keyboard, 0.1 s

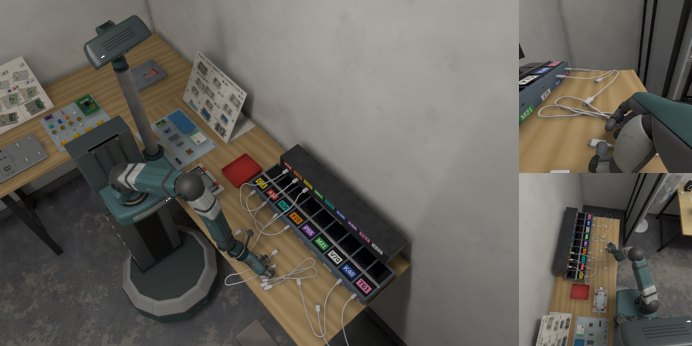R 0 1683 697, 63 73 28, 38 3 -93, 10, tips 17 29 106, 17 66 107, 6 43 74. Base. Camera 1703, -2 82 57, 100 3 0

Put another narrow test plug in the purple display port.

> d2 f5 i1 x2 thumb 0 0 -1 index 0 0 -1 middle 0 1 -1
